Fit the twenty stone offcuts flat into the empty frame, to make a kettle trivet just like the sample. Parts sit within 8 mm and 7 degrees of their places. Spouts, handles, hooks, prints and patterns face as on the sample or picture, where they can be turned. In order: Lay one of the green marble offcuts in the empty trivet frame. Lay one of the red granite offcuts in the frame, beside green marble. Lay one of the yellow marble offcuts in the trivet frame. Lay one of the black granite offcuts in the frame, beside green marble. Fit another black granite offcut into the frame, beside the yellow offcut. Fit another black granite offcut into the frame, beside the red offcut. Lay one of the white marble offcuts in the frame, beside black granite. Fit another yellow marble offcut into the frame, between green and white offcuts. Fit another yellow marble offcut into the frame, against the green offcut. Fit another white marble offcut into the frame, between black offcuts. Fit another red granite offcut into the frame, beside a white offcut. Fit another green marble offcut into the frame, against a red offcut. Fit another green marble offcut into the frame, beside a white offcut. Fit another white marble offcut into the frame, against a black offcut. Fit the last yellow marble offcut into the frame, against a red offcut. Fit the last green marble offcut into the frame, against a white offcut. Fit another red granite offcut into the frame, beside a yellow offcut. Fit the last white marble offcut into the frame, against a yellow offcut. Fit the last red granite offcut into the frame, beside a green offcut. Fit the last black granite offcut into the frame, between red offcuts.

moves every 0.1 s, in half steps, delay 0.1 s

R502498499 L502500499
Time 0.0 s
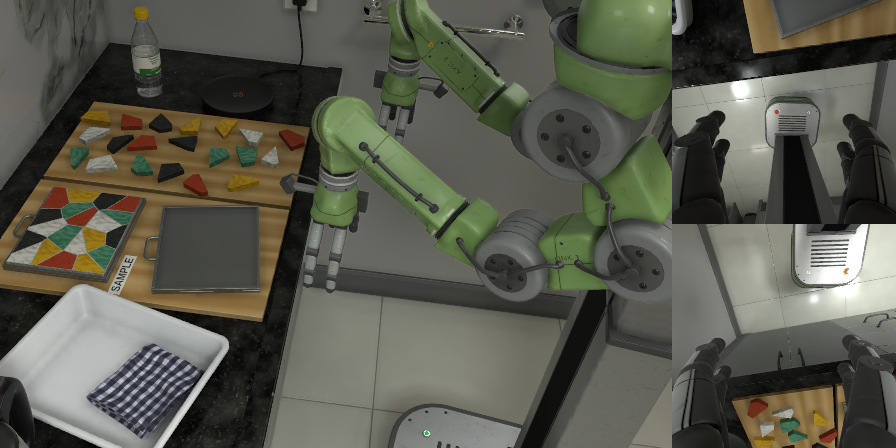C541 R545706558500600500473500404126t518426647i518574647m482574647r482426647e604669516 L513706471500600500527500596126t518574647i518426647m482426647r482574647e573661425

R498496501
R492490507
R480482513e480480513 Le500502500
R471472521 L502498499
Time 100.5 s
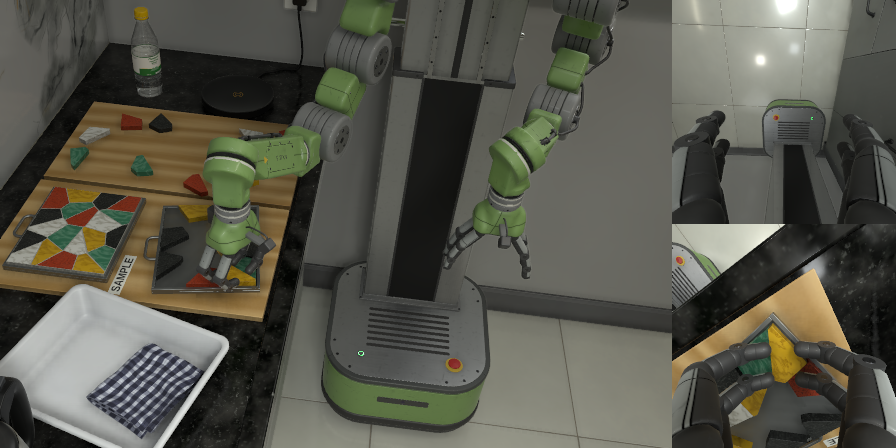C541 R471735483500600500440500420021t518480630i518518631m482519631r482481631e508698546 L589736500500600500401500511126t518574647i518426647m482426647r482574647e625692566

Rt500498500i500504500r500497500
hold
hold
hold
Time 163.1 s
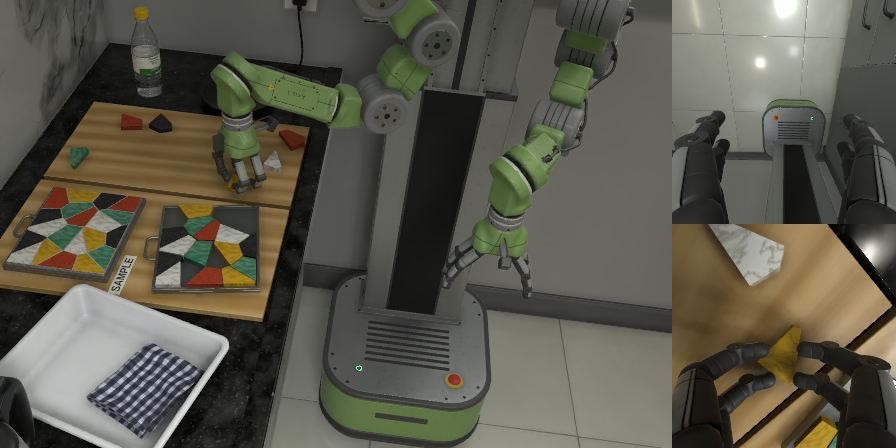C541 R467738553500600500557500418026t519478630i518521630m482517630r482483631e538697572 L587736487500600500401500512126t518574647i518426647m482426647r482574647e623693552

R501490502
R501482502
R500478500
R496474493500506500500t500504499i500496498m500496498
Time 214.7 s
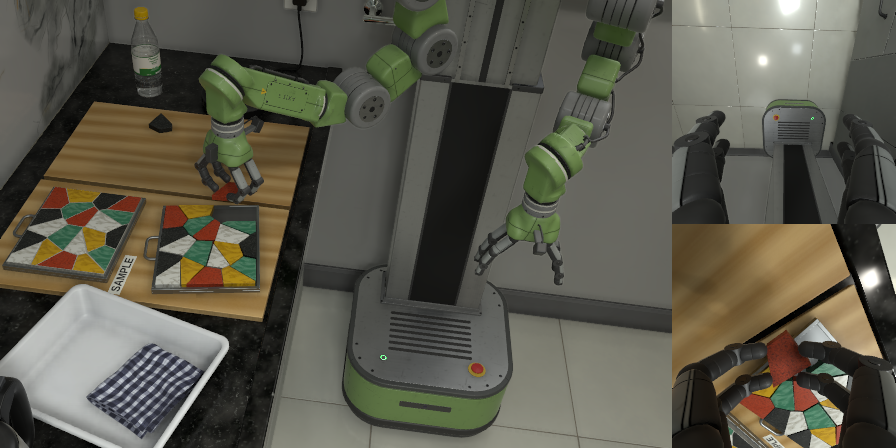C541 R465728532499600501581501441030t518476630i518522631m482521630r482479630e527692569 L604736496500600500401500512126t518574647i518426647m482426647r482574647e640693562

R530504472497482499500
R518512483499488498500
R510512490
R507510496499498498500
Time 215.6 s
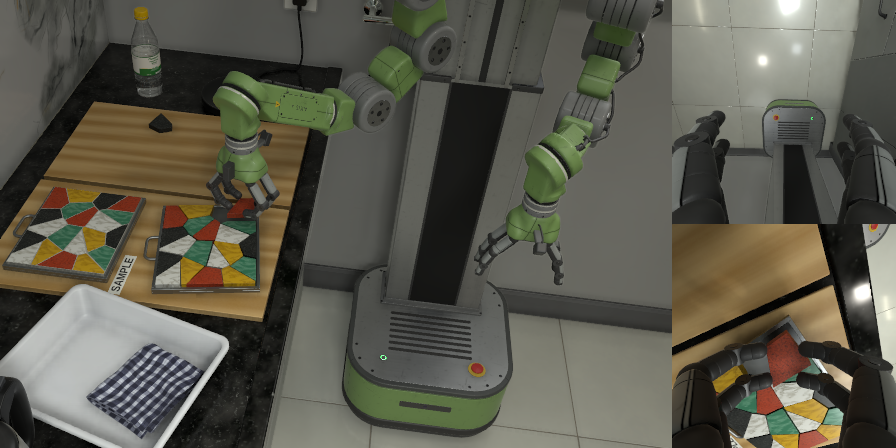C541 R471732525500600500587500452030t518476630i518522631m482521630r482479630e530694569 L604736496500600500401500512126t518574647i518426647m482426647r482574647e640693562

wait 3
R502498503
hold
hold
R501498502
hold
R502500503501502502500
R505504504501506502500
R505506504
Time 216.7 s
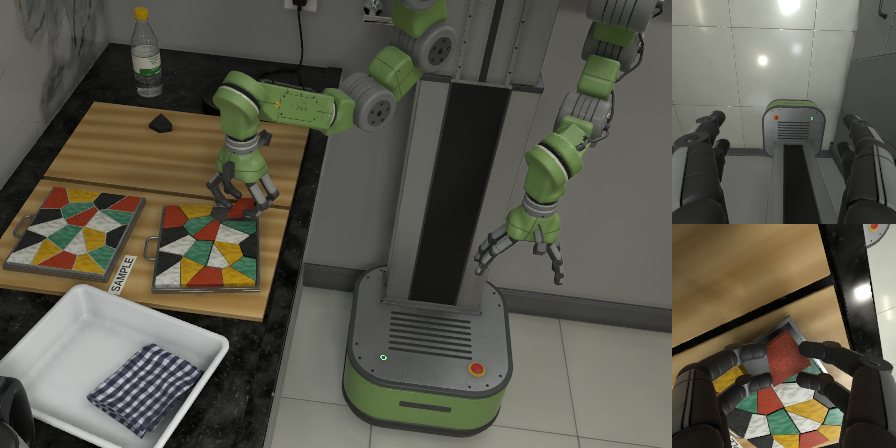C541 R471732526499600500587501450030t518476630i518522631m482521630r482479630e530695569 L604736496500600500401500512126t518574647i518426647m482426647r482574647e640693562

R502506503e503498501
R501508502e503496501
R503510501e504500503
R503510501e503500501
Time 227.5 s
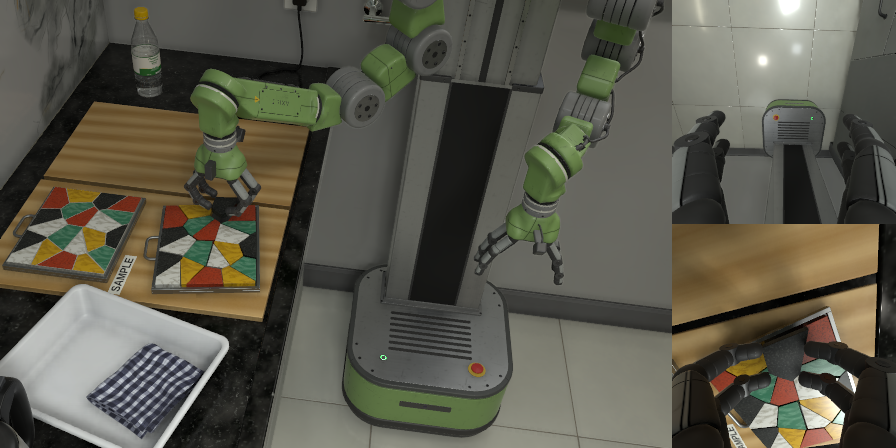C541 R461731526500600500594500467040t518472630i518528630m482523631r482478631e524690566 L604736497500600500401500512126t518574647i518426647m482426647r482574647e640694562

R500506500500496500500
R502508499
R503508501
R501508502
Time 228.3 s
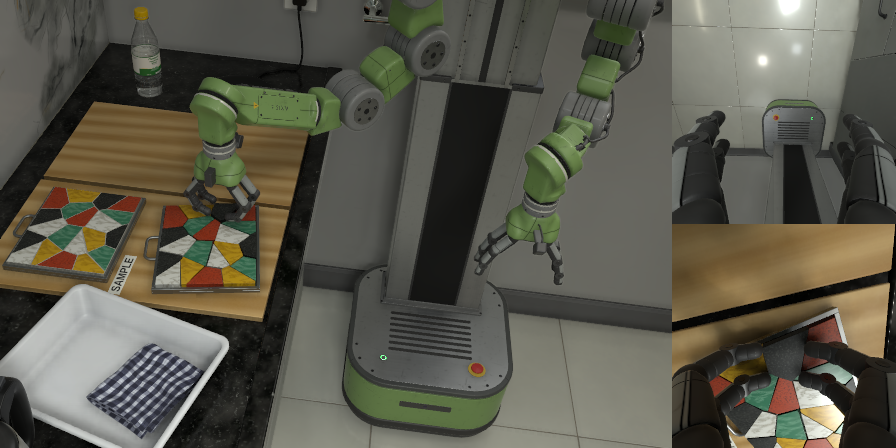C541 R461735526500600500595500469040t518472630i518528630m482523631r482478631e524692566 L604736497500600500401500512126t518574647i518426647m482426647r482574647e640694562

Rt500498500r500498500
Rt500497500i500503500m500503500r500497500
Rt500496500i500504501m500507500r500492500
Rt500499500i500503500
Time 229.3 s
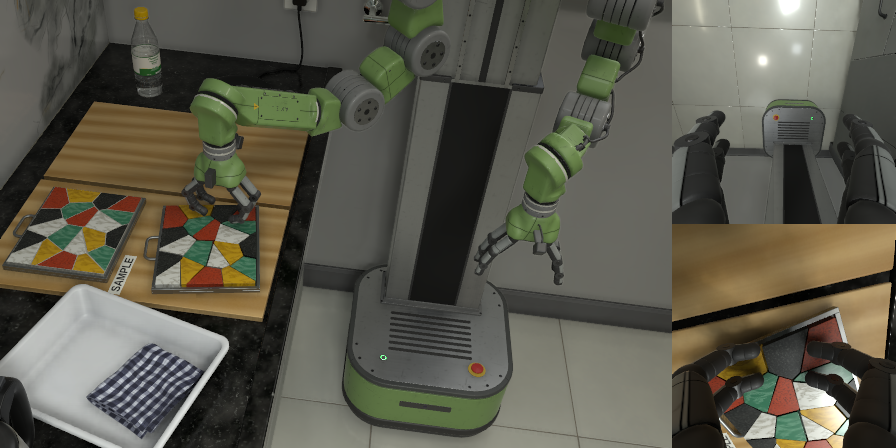C541 R461736526500600500595500469045t518469630i518530631m482530631r482470630e524692566 L604736497500600500401500512126t518574647i518426647m482426647r482574647e640694562

R501492502
R500486504
R499478514500504500500
R494472526500508500500t500498500i500502500m500502499r500498500
R483470548500514500500
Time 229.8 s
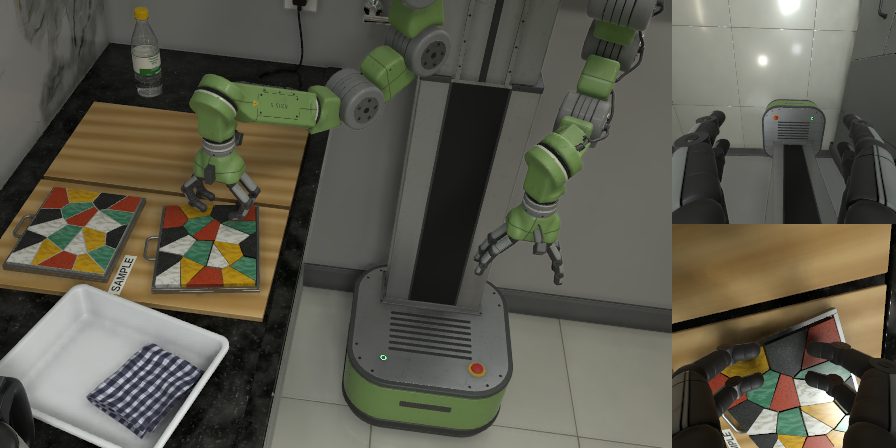C541 R461733527500600500595500468045t518469630i518530631m482530631r482470630e524691566 L604736497500600500401500512126t518574647i518426647m482426647r482574647e640694562

R476468571500520500500m500502500
R468468594500528500500
R460470609500534500500
R460470612502534499500
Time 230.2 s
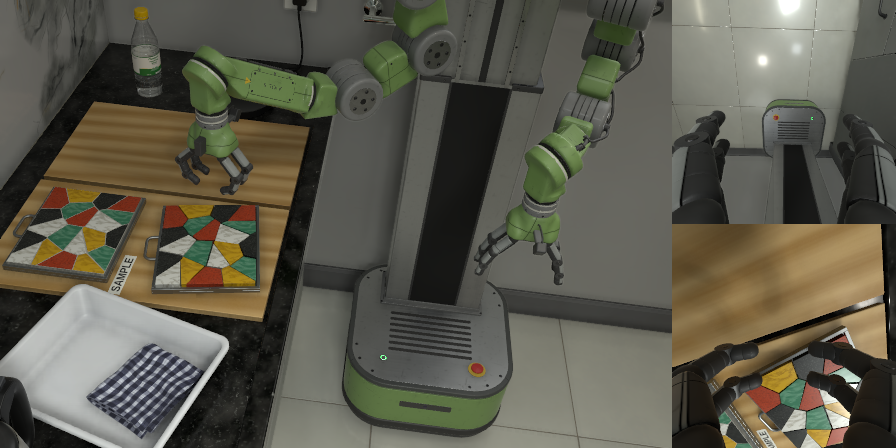C541 R455727541500600500589500454048t518468630i518532631m482532631r482468630e523687570 L604736497500600500401500512126t518574647i518426647m482426647r482574647e640694562

R464468603502532499500
R470470586503526501500
R477474566503520501500
R486480545501514502500
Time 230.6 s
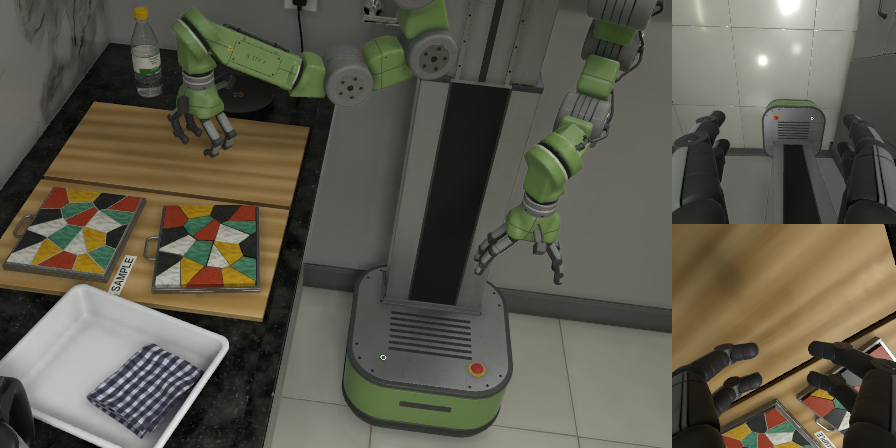C541 R447720563500600500576500435048t518468630i518532631m482532631r482468630e519683575 L604736497500600500401500512126t518574647i518426647m482426647r482574647e640694562

R493488525501508502500
R497492511
R500496504
hold
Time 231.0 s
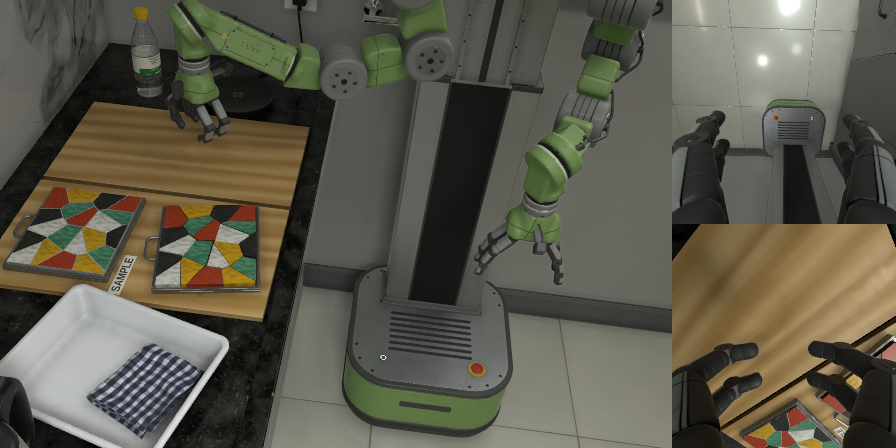C541 R445718569500600500571500430048t518468630i518532631m482532631r482468630e517681577 L604736497500600500401500512126t518574647i518426647m482426647r482574647e640694562

hold
hold
hold
hold
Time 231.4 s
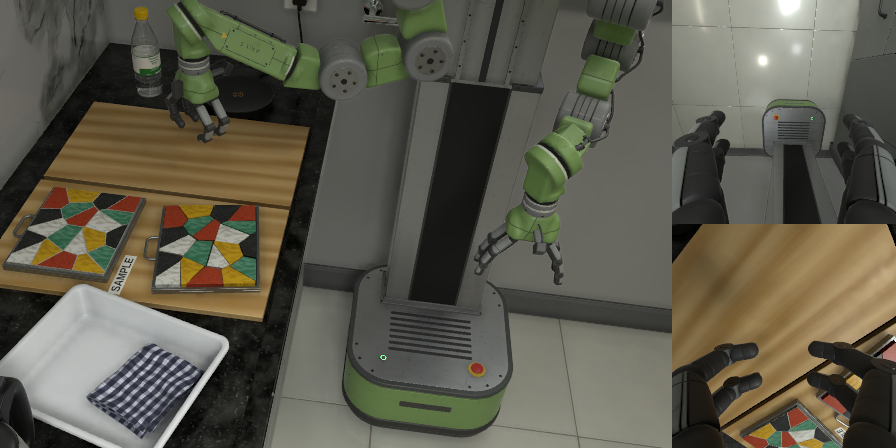C541 R445718569500600500571501430048t518468630i518532631m482532631r482468630e517681577 L604736497500600500401500512126t518574647i518426647m482426647r482574647e640694562

hold
hold
hold
hold
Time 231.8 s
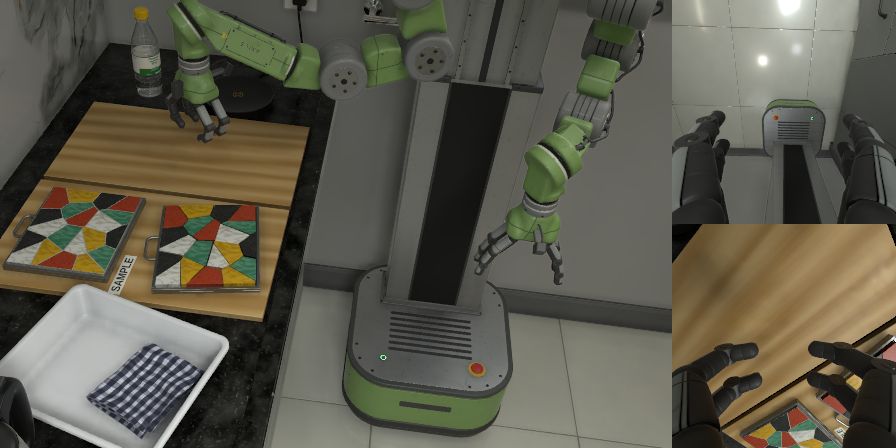C541 R445718569500600500571501430048t518468630i518532631m482532631r482468630e517681577 L604736497500600500401500512126t518574647i518426647m482426647r482574647e640694562

done
